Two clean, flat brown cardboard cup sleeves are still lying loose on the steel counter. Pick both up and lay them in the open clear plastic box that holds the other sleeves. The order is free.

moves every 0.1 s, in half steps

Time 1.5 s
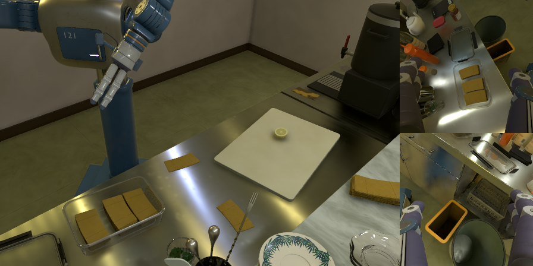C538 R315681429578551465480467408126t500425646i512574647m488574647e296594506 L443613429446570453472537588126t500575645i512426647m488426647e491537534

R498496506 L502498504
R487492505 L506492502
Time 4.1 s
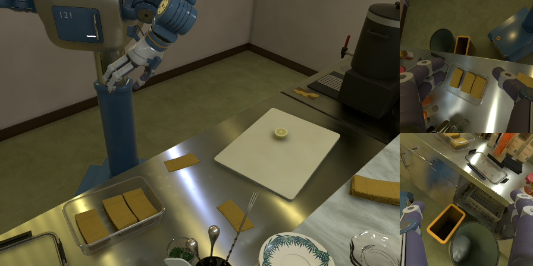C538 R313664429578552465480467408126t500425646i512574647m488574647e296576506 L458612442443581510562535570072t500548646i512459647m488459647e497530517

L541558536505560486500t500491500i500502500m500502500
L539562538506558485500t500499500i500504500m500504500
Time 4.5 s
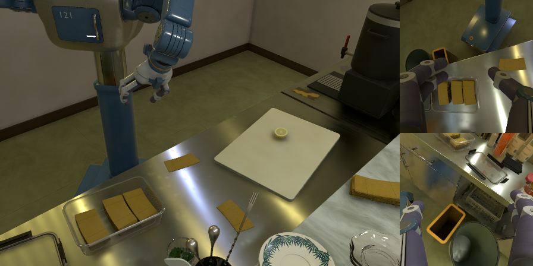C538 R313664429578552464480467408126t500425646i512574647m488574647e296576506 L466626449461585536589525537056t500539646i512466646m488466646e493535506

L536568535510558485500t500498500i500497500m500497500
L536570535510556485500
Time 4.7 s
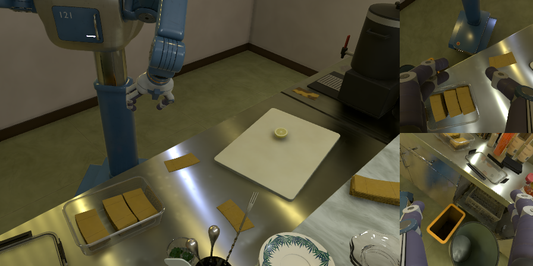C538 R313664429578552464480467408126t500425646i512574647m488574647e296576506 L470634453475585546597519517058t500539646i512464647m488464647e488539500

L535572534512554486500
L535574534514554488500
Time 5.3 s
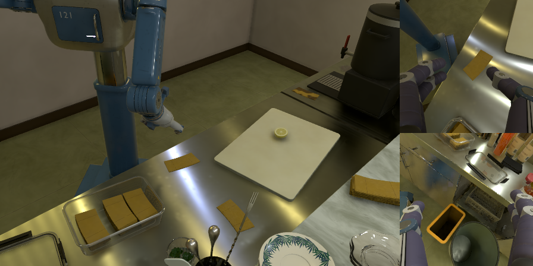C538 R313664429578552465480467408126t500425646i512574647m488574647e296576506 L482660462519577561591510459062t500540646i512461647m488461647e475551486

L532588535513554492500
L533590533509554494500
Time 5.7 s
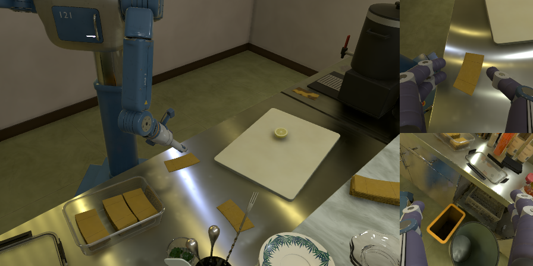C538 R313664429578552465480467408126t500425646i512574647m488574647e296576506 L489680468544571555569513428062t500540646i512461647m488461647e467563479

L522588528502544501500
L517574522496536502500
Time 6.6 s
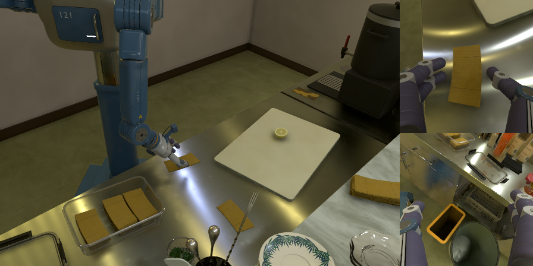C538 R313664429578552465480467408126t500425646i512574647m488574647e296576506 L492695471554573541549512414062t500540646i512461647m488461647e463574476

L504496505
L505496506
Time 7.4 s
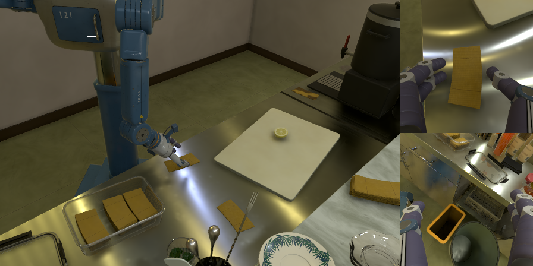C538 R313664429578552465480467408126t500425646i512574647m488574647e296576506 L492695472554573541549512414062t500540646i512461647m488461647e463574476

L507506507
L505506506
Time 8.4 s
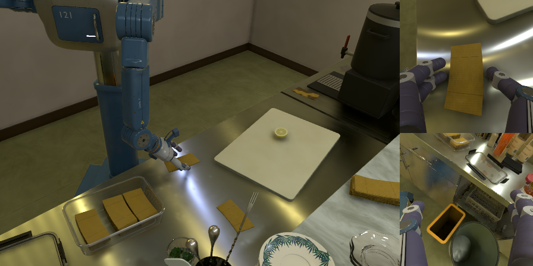C538 R313663429578552465480467408126t500425646i512574647m488574647e296576506 L493700472555572541549512414061t500540646i512461647m488461647e463578475

L502496504
L502496504
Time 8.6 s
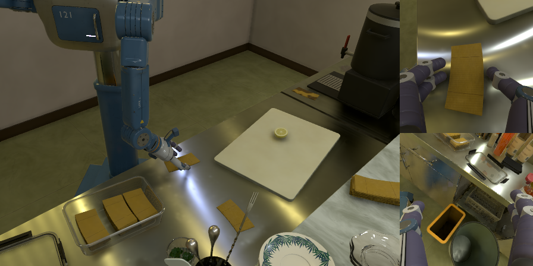C538 R313663429578552464480467408126t500425646i512574647m488574647e296576506 L493700473555573541549512413062t500540646i512461647m488461647e463578475

hold
hold
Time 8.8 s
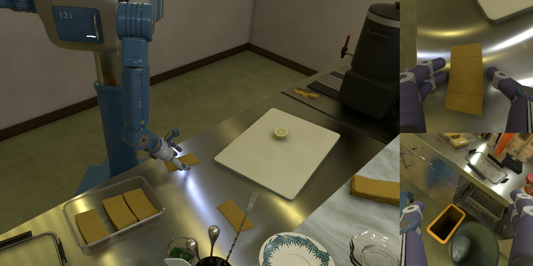C538 R314664428578552465480467408126t500425646i512574647m488574647e296576506 L493700472555573541549512413062t500540646i512461647m488461647e463578475

hold
hold
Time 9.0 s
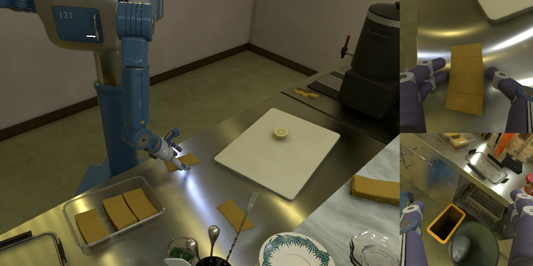C538 R313664429578552465480467408126t500425646i512574647m488574647e296576506 L493700473555573541549512413062t500540646i512461647m488461647e463578475

Lt500489500i500511500m500511500
L503498502t500488500i500512500m500512500
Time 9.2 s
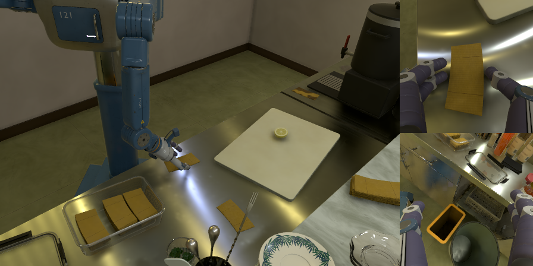C538 R313664429578552465480467408126t500425646i512574647m488574647e296576506 L493700473555573541549513413053t500535646i512465647m488465647e463578475

Lt500488500i500512500m500512500
Lt500498500i500501500m500501500
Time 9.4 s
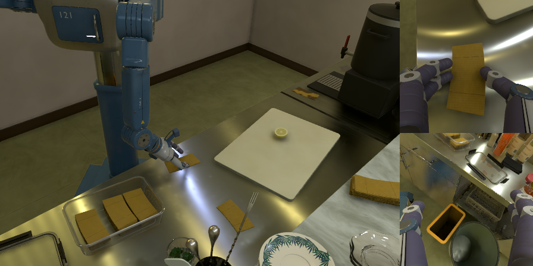C538 R313664429578552465480467408126t500425646i512574647m488574647e296576506 L493700472555573541549513414039t500529646i512472647m488472647e463578475

Lt500494498i500504499m500504499
Lt500491497i500507498m500507498
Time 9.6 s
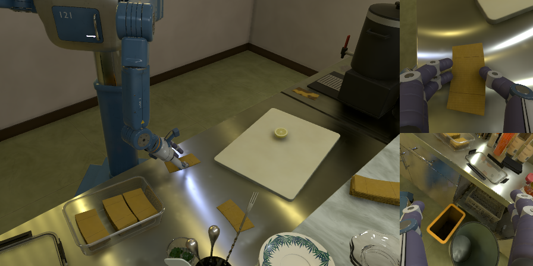C538 R313664429578552465480467408126t500425646i512574647m488574647e296576506 L493700472555573541549513414040t500528646i512472647m488471647e463578475

Lt500489497i500509498m500509498
L502500504
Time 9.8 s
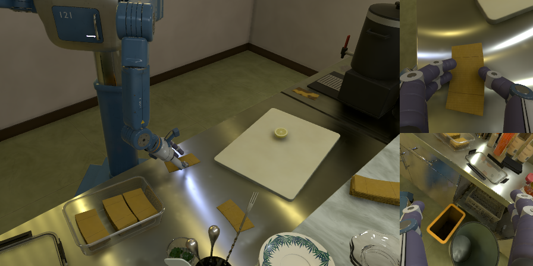C538 R313664429578552465480467408126t500425646i512574647m488574647e296576506 L493700472555573541549513413036t500527645i512477645m488470647e463578475

hold
L502500504i500501500
hold
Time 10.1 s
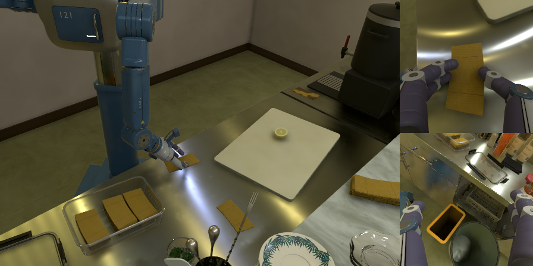C538 R313664429578552465480467408126t500425646i512574647m488574647e296576506 L493700472555573541549513413034t500526645i512480645m488470647e463578475

hold
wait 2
L500488503500504500500
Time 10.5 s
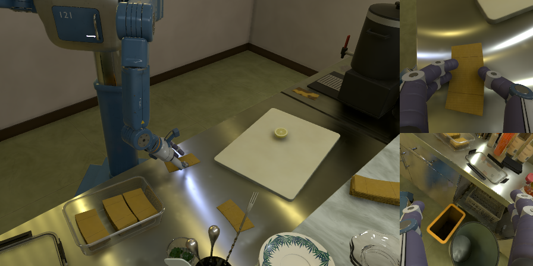C538 R313664429578552465480467408126t500425646i512574647m488574647e296576506 L493700472555573541548513413034t500526645i512480645m488470647e463578475

L497476500500508500500
L491466491497514500500
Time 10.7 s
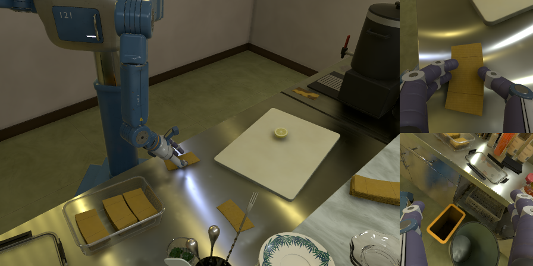C538 R314664429578552465480467408126t500425646i512574647m488574647e296576506 L493697472556573539545513412034t500526645i512480645m488469647e463576475

L484460484497520500500
L478456475498526503500
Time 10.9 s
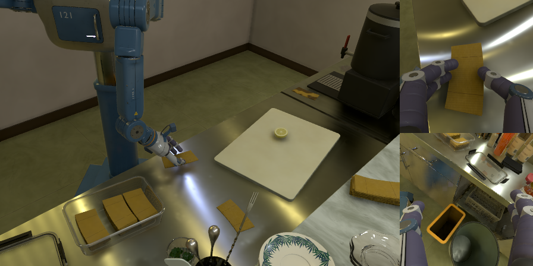C538 R314664429578552465480467408126t500425646i512574647m488574647e296576506 L491692469559574533537512408034t500526645i512480645m488469647e460572476

L473458466498532503500
L470462459496534502500
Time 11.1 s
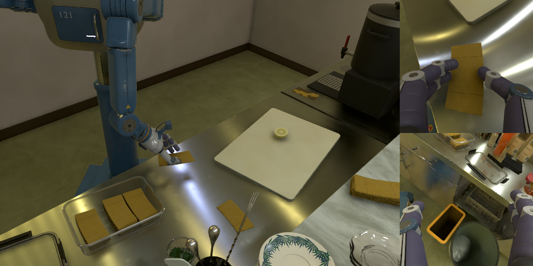C538 R313664429578552465480467408126t500425646i512574647m488574647e296576506 L488688464561575525525512404034t500526645i512480645m488469647e456567478

L467464457495536504500
L467468457495538504500
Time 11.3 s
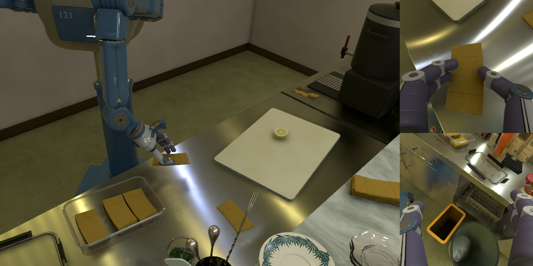C538 R313664429578552465480467408126t500425646i512574647m488574647e296576506 L484685459563576516512511401034t500526645i512480645m488469647e450563480

L467472457495538504500
L466474454497540505500
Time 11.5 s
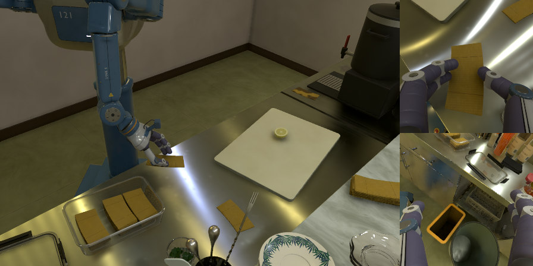C538 R313664429578552465480467408126t500425646i512574647m488574647e296576506 L480682453563577505497509400034t500526645i512480645m488469647e445560482

L466478454498538503500
L465480453498538503500
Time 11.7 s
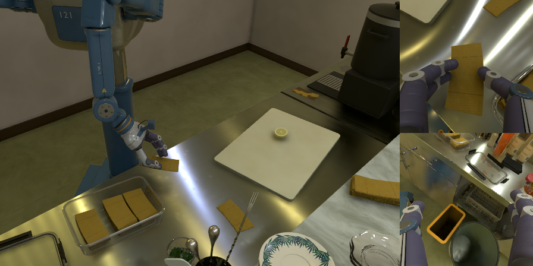C538 R313664429578552465480467408126t500425646i512574647m488574647e296576506 L476680448563578496483509402034t500526645i512480645m488469647e441558484

L463482452498538503500
L464484450497538505500
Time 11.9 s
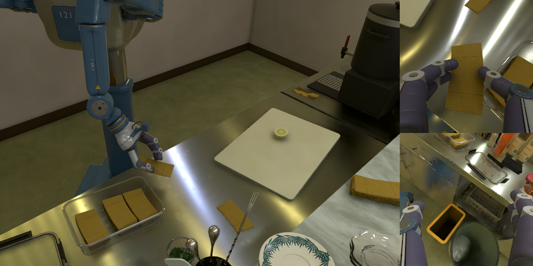C538 R313664429578552465480467408126t500425646i512574647m488574647e296576506 L472678442560579487469508405034t500526645i512480645m488469647e438557486

L464486450497538505500
L461488451498538503500
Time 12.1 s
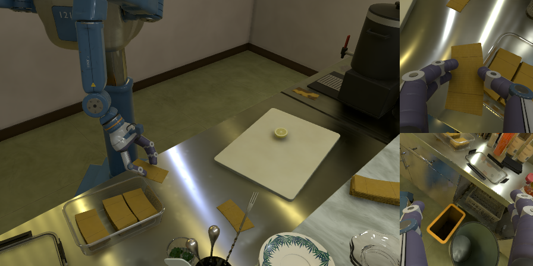C538 R313664429578552465480467408126t500425646i512574647m488574647e296576506 L468677436557579478456507410034t500526645i512480645m488469647e436556487

L461490448498540503500
L461494448498538503500
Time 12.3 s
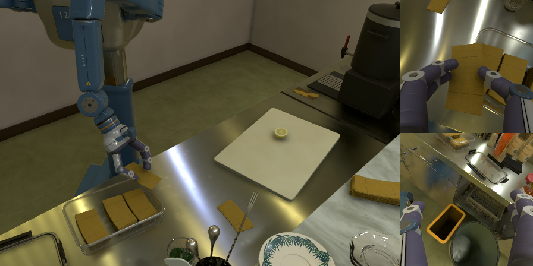C538 R313664429578552465480467408126t500425646i512574647m488574647e296576506 L464676429552580470444506418034t500526645i512480645m488469647e434555488

L461500448497538500500
L459508447497538498500
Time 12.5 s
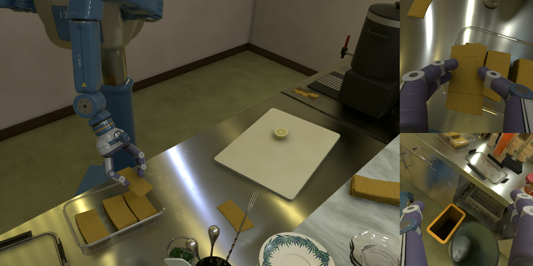C538 R313664429578552465480467408126t500425646i512574647m488574647e296576506 L459676423548579462433506426034t500526645i512480645m488469647e433556488

L459516447498536496500
L459526454497534490500
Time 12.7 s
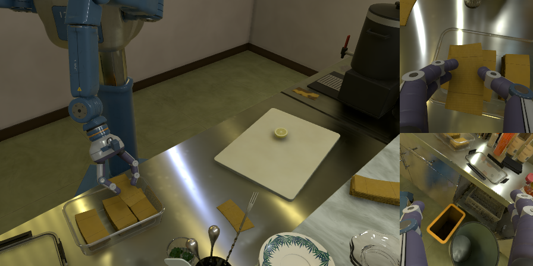C538 R313664429578552465480467408126t500425646i512574647m488574647e296576506 L455678416544578456424507436034t500526645i512480645m488469647e433559487

L464538465496528488500
L475544480494518488500
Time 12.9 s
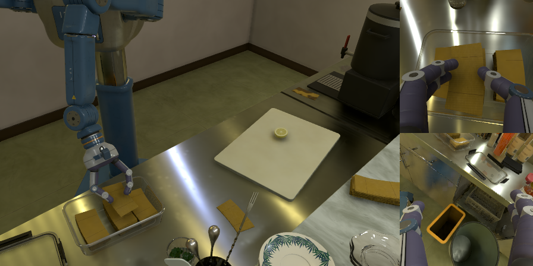C538 R313664429578552465480467408126t500425646i512574647m488574647e296576506 L451683412544576451419510443034t500526645i512480645m488469647e431565485

L487542494494512491500
L496526502496506495500
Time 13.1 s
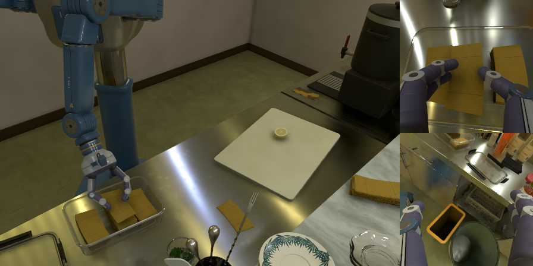C538 R313664429578552465480467408126t500425646i512574647m488574647e296576506 L450687411545573449417512445034t500526645i512480645m488469647e430570483

L499508504
hold
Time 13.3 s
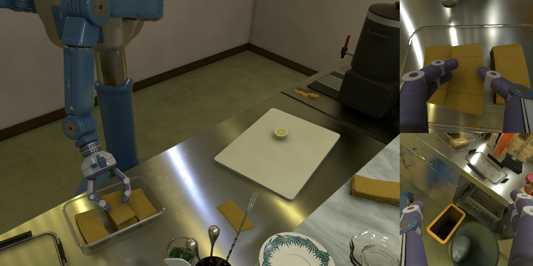C538 R314664429578552465480467408126t500425646i512574647m488574647e296576506 L450688411545573449417512445034t500526645i512480645m488469647e430572483

hold
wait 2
L501500506
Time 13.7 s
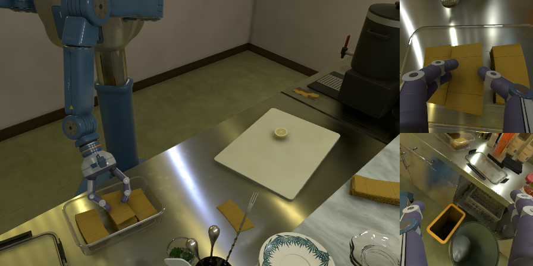C538 R313664429578552465480467408126t500425646i512574647m488574647e296576506 L450687411545573448417512445034t500526645i512480645m488469647e430572483

hold
L500498507
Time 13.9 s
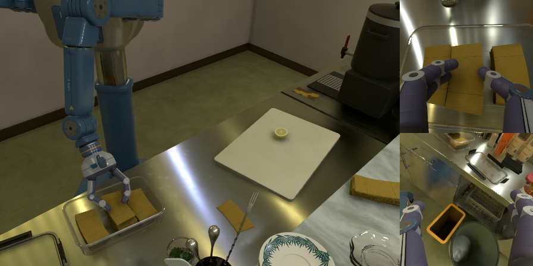C538 R313664429578552465480467408126t500425646i512574647m488574647e296576506 L450688411545573448417512445034t500526645i512480645m488469647e430572483

hold
hold
hold
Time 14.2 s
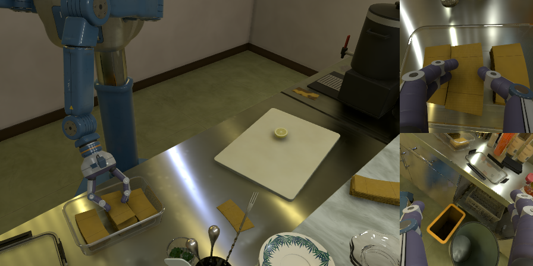C538 R313664429578552465480467408126t500425646i512574647m488574647e296576506 L450688411545573448417512445034t500526645i512480645m488469647e430572483

L501502506
L501506506
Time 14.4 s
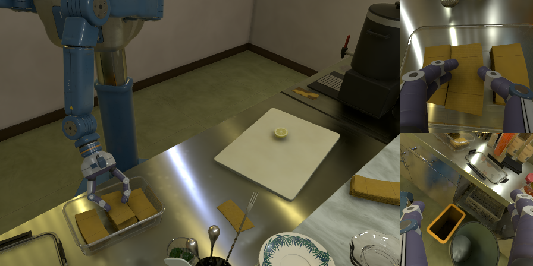C538 R313664429578552465480467408126t500425646i512574647m488574647e296576506 L450688411545573448417512445034t500526645i512480645m488469647e430572483

L501506506
L501506506
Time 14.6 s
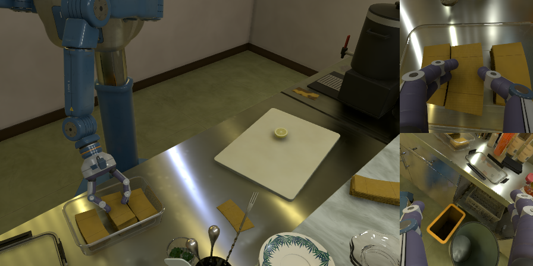C538 R313664429578552465480467408126t500425646i512574647m488574647e296576506 L450689411545573448417512445034t500526645i512480645m488469647e430573483

L501508506
L500508507
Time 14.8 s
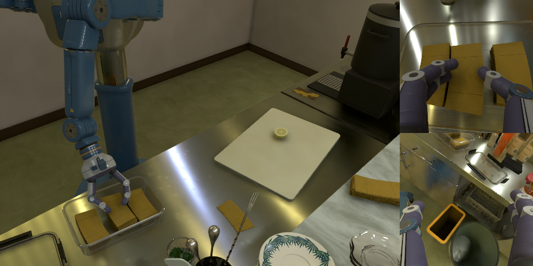C538 R313664429578552465480467408126t500425646i512574647m488574647e296576506 L450689411545573448417512445034t500526645i512480645m488469647e431574482

L501508508
L501508508
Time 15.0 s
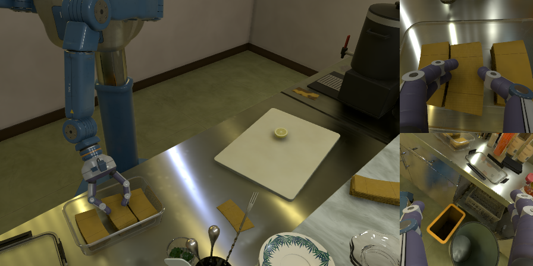C538 R313664429578552465480467408126t500425646i512574647m488574647e296576506 L450691411545573448417512445034t500526645i512480645m488469647e431574482

L500496507
L501496506
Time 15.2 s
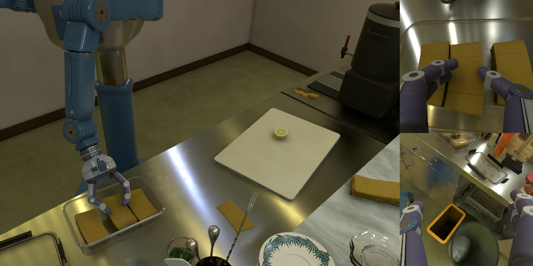C538 R313664429578552464480467408126t500425646i512574647m488574647e296576506 L450691411545573448417512445034t500526645i512480645m488469647e431574482

hold
hold
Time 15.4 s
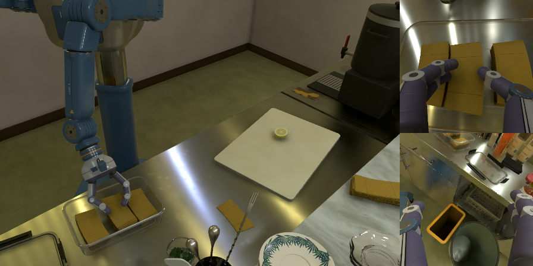C538 R313664429578552465480467408126t500425646i512574647m488574647e296576506 L450691411545573448417512445034t500526645i512480645m488469647e431574482

hold
hold
L501496508
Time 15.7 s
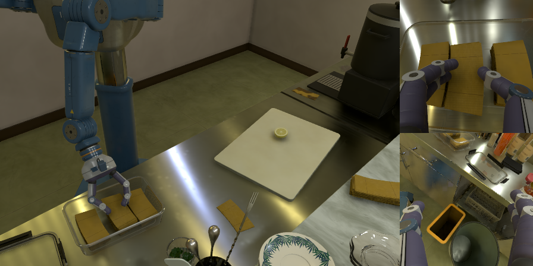C538 R313664429578552465480467408126t500425646i512574647m488574647e296576506 L450690411545573448417512445034t500526645i512480645m488469647e431574482

Lt500495499i500497501m500508499
L501496506t500504500i500490501m500501499
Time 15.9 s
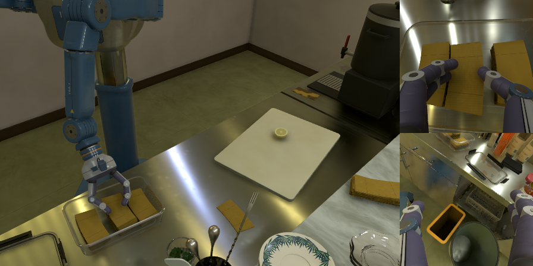C538 R313664429578552465480467408126t500425646i512574647m488574647e296576506 L450690411545573449417512445035t500526645i512479645m488469647e431574482

Lt500510501i500485502m500496500
Lt500512500i500487501m500494499
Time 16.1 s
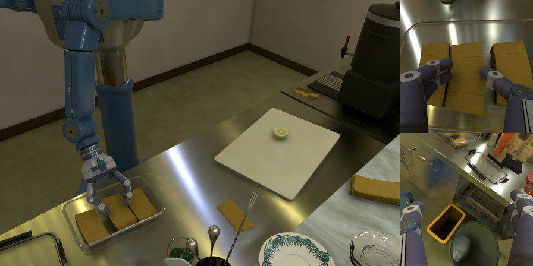C538 R313664429578552465480467408126t500425646i512574647m488574647e296576506 L450690411545573448417512445045t500531645i512470646m488468647e431574482

Lm500494500
Lt500504500i500496500
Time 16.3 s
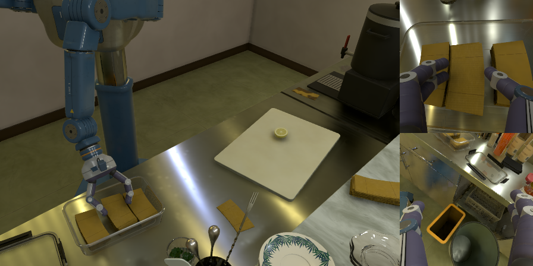C538 R313664429578552465480467408126t500425646i512574647m488574647e296576506 L450690411545573448417512445055t500537645i512465647m488465647e431574482

L503494507500502500500t500504500i500495500m500496500
L507478507500504500500
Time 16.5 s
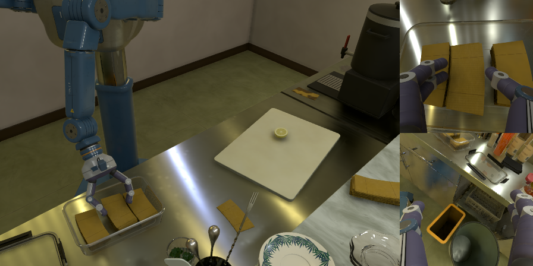C538 R313664429578552465480467408126t500425646i512574647m488574647e296576506 L450690411544573448417512446057t500538645i512464647m488464647e431574482

L517462507500506500500t500502500
L542450510503504500500
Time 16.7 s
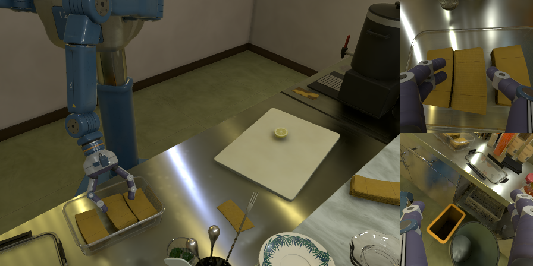C538 R313664429578552465480467408126t500425646i512574647m488574647e296576506 L452685411543573448416512448061t500540645i512461647m488462647e432570483

L568446511
L590454512503500500500
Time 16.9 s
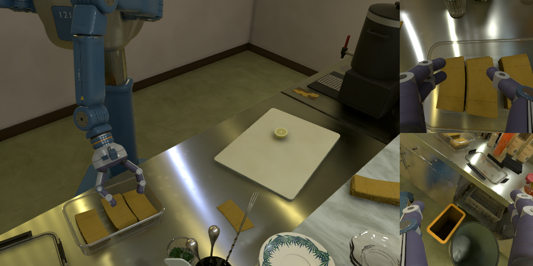C538 R313664429578552465480467408126t500425646i512574647m488574647e296576506 L460679411543574448415513448061t500540645i512461647m488461647e437564483

L603468514504498498500
L610478514504494498500
